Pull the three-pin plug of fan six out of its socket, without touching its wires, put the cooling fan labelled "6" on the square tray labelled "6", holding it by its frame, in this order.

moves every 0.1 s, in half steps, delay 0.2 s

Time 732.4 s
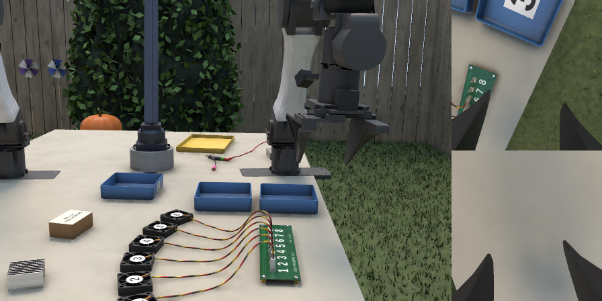C512 R393541440501600501600499507075 L539543452499600500600501508075

hold
L497504493500490502500
L491508486501476504493
L485512476499462506500
L481512467499450506495
L480514459496444507500
L479512455496438507494
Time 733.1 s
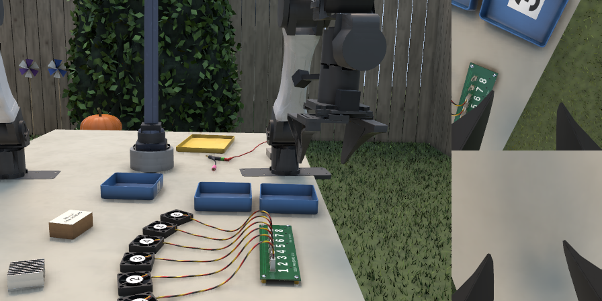C512 R393541440501600501600499507075 L538544452498600500599502514063

L481510455494436507500
L482508453494436507495
L482508453495436505500
L480510453495436505495
L480510453495436505500
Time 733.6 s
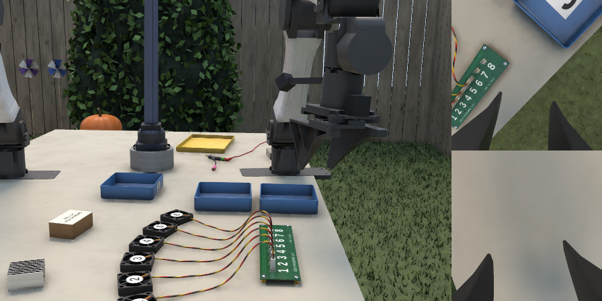C512 R393541440501600501600499507075 L535545447496600499591504541052

L478510452496436507495
L475512454496436507500
L471512453496438507495
L469516456496440507500
L468520460499440506495
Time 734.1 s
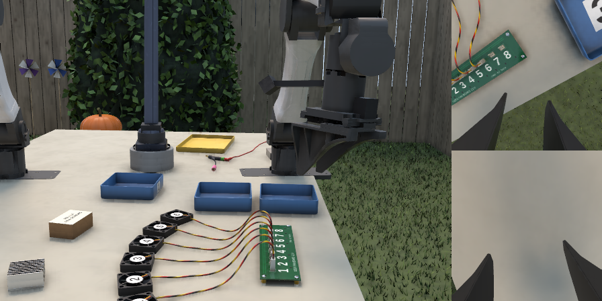C512 R393541440501600501600499507075 L532546442495600496575506566037

L469524463501440506500
L470526467503440507495
L470530469505442505500
L472534469505442505496
L473540472505444503500
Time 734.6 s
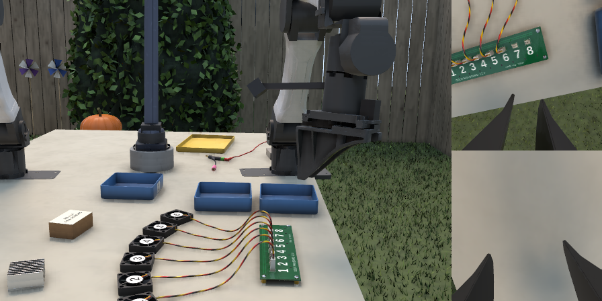C512 R393541440501600501600499507075 L529546437495600492553509584027

L477544473505444503496
L481550473508448502500
L485556474508450500497
L487564477511456498500
L485572482513464497500
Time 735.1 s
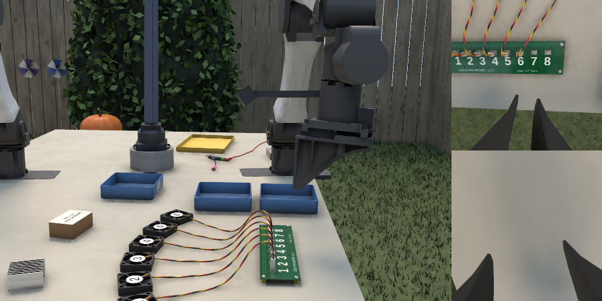C512 R393541440501600501600499507075 L526549433495600492528509596016

L484574488515474497500
L485574495515482497500
L488566499515488499500
L492556500513494499500
L496544501
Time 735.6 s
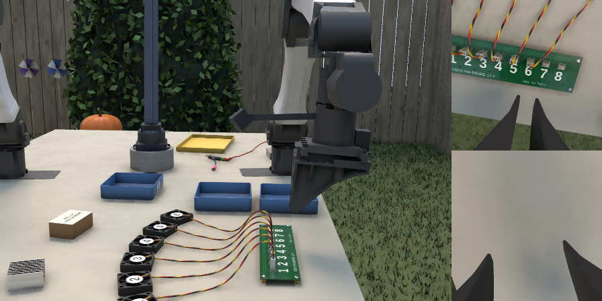C512 R393541440501600501600499507075 L524557430496600496512504599016

L496536499
L496530499
hold
L497520497
hold
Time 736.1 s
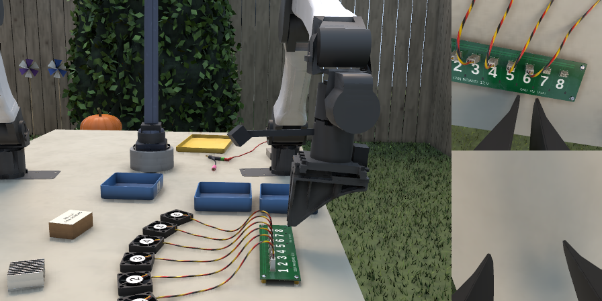C512 R393541440501600501600499507075 L524561430496600500511500599016

hold
L491524496
L485528493502502498500
L477532491502504498500
L469536491
L467534493502506498500
L468532495502506498500
L474528496502506498500
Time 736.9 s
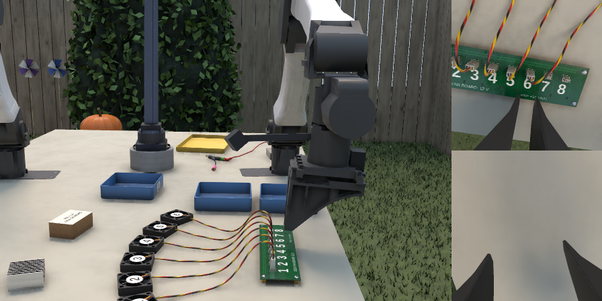C512 R393541440501600501600499507075 L522563430496600501512500599016

L480526498
hold
hold
hold
hold
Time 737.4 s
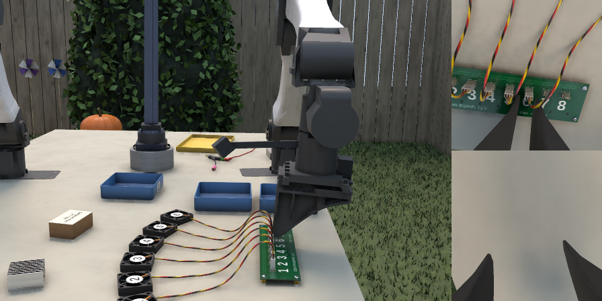C512 R393541440501600501600499507075 L518565430496600501515500599016

L495516505505500497500
L492512510507500497500
L491512512
L491510512
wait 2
L494510511506502499496
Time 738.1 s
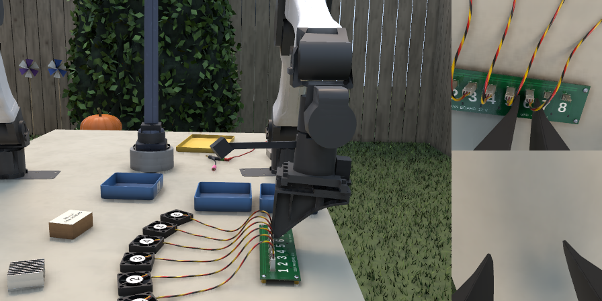C512 R393541440501600501600499507075 L518565430496600501515500599016

hold
hold
L494510511506502499497
hold
L494510509504502499497
hold
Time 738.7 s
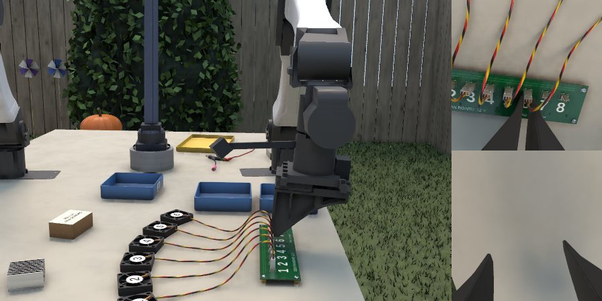C512 R393541440501600501600499507075 L518565430496600502515499599008

hold
L494496507502500498500
L495470505500496498500
L495450505498492498500
L495440505497492495500
L493432505495492495500
L493428503495492497500
L494424501492494498500
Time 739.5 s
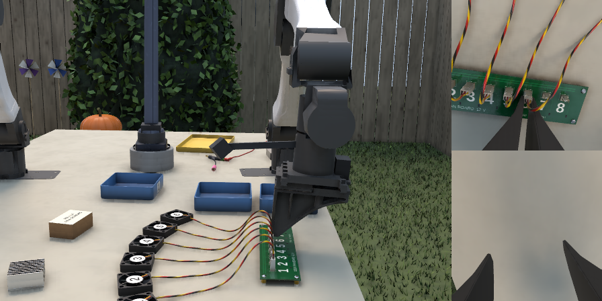C512 R393541440501600501600499507075 L518565430497600502513498599007

L492422500
L492420498
hold
hold
L492436500
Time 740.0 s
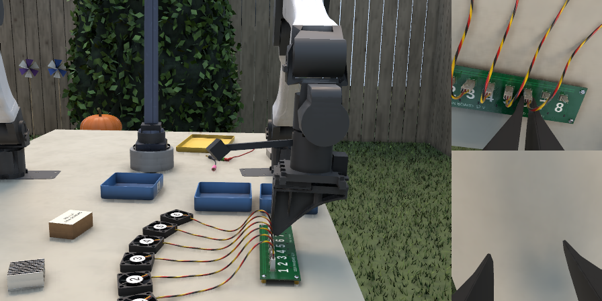C512 R393541440501600501600499507075 L518564430500600503510497599007

hold
hold
hold
L492478498495500503500
L500482500491498502500
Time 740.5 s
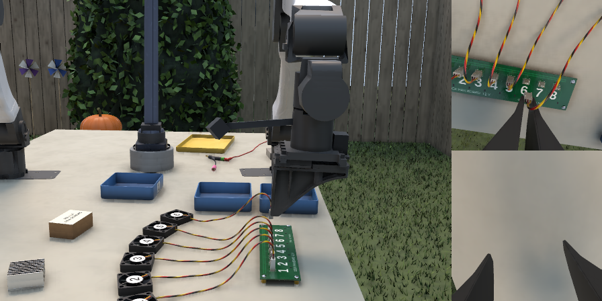C512 R393541440501600501600499507075 L518557431500600501510499600007

L515488507487492501500
L530492531485486501500
L543496565486480499500
L551496587488476499500
L558496592488476499500
L549504578488480497500
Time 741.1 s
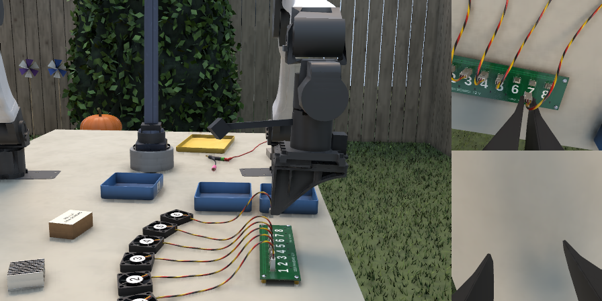C512 R393541440501600501600499507075 L519558435500600500507500600007

L535520555
L523542534492490498500
L516562520498494498500
L512566513503496497500
L511554506503496497500
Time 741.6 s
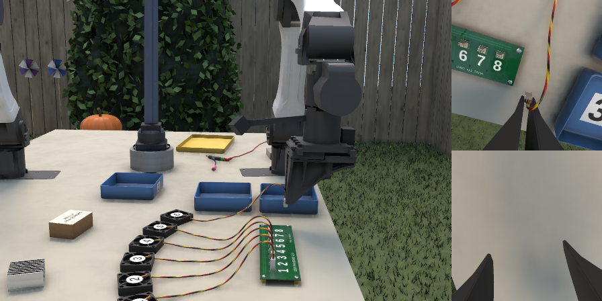C512 R393541440501600501600499507075 L526560451500600499498501600007

L510544502
L509538504505496497500
L508532508
hold
hold
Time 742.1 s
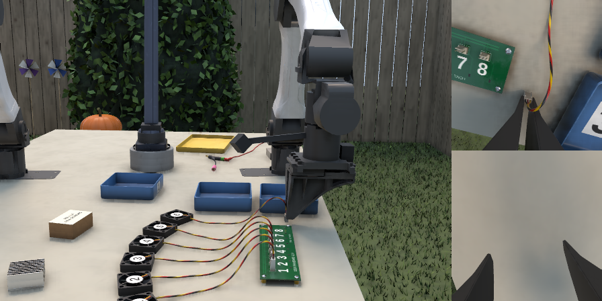C512 R393541440501600501600499507075 L527567452501600500498500600007

hold
L507510504502496498500
L506504501498496498521
L506502501
hold
hold
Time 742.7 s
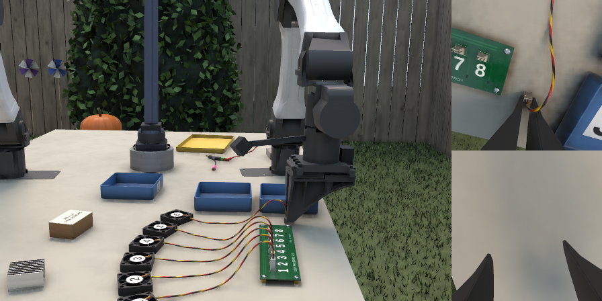C512 R393541440501600501600499507075 L527568452501600500498500600021

L507496504500498498504
L507470516504500499500
L508436528511504498507
L500402527509508498500
L489376514502514498503
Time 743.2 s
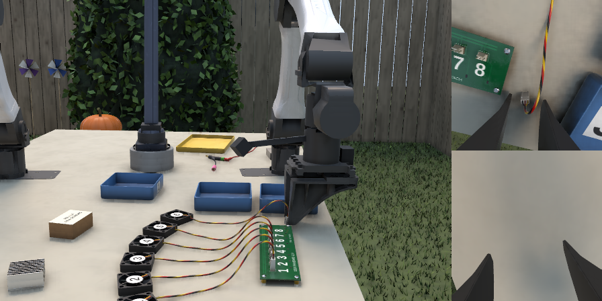C512 R393541440501600501600499507075 L527568453501600500497500600039

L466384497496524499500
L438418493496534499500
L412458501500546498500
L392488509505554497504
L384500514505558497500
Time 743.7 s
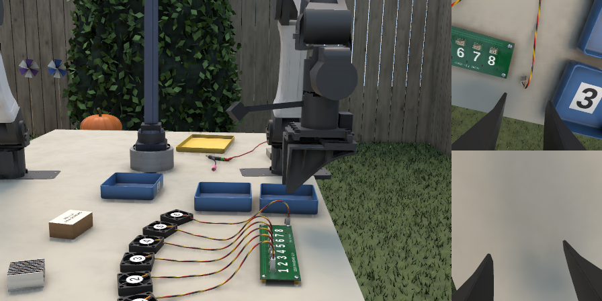C512 R393541440501600501600499507075 L524553453502600500505500600042

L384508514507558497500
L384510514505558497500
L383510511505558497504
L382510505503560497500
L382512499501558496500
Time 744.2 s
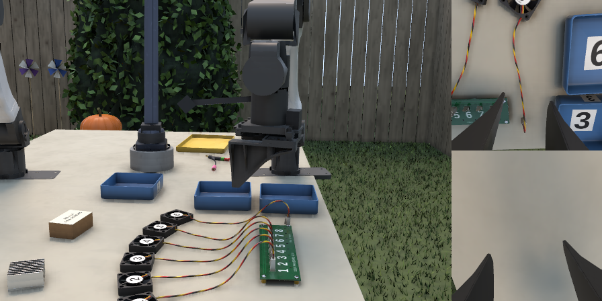C512 R393541440501600501600499507075 L504553455502600501535498594050

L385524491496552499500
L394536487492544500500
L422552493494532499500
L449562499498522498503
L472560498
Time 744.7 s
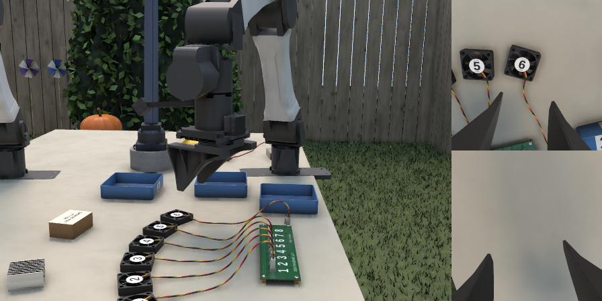C512 R393541440501600501600499507075 L485555455502600500560499580050

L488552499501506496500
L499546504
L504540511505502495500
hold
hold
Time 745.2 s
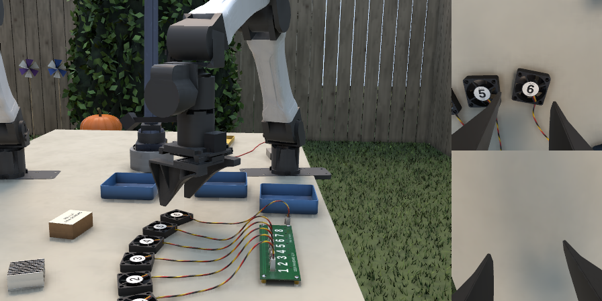C512 R393541440501600501600499507075 L480561455502600498564500576053

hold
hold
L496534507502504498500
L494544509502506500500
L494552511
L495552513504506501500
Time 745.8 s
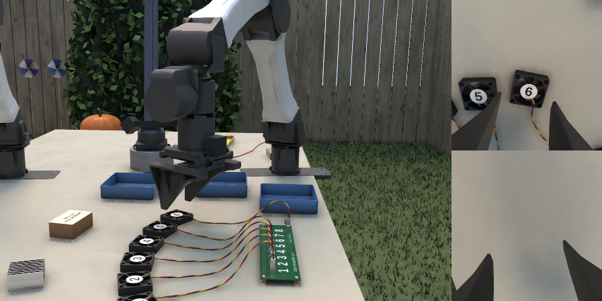C512 R393541440501600501600499507075 L480562455502600499564500576053

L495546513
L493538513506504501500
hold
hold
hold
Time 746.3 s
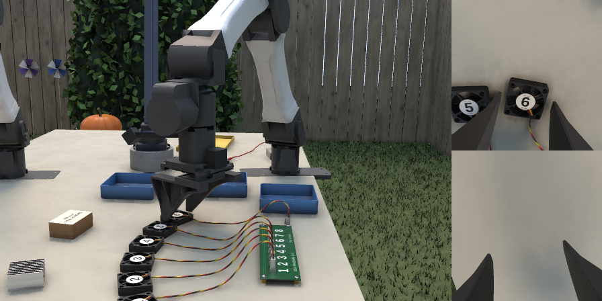C512 R393541440501600501600499507075 L480567456502600499565500576053

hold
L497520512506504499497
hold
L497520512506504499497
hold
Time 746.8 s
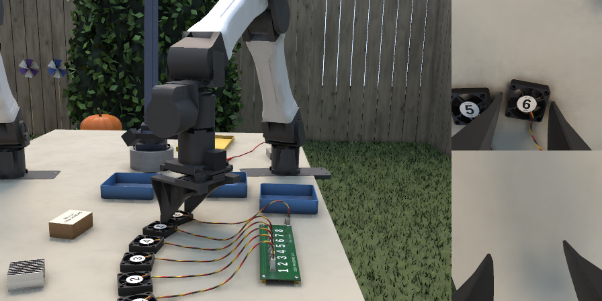C512 R393541440501600501600499507075 L480568456501600499565500576050

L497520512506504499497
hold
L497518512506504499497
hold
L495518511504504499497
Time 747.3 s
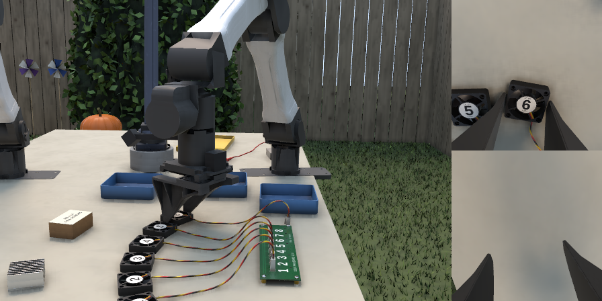C512 R393541440501600501600499507075 L480568456501600499565500576042

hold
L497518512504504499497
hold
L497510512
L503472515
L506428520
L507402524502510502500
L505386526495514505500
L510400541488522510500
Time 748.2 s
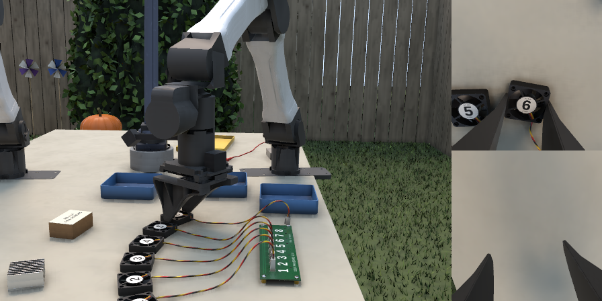C512 R393541440501600501600499507075 L480568457502600500565499576039

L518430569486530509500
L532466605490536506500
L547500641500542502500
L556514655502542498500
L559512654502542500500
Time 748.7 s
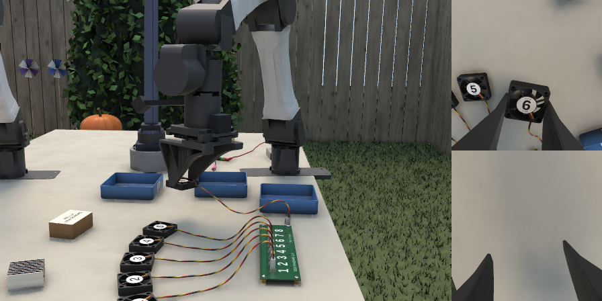C512 R393541440501600501600499507075 L482554460499600496570504572039

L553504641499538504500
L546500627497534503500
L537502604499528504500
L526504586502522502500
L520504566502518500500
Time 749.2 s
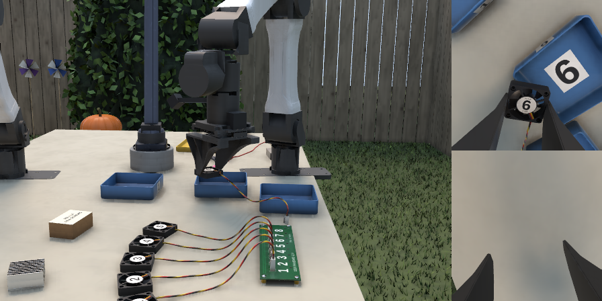C512 R393541440501600501600499507075 L492556486501600499582499557039

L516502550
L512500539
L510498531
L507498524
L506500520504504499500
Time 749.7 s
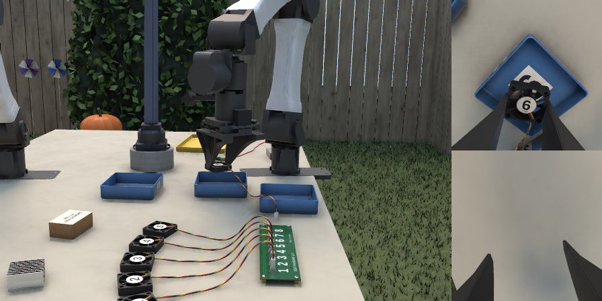C512 R393541440501600501600499507075 L497557499501600499588500548039

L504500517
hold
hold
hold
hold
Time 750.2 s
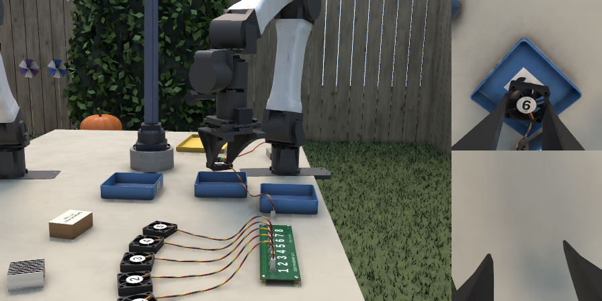C512 R393541440501600501600499507075 L497556500501600499588500547039

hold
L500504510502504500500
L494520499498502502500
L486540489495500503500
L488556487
